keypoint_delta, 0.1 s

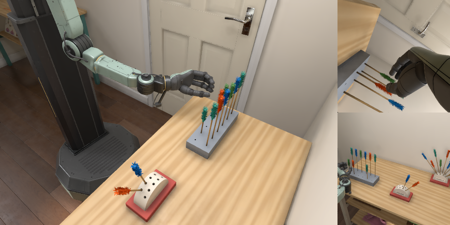R 168 587 773, 89 10 -45, 45 -2 89, 23, tips 20 35 149, 28 77 150, 5 77 150, -16 77 146. Base. Camera 1492, 0 68 74, 100 -1 0

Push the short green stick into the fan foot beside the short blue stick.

R518503523500501499503500508t500500500m500500500 B500500500
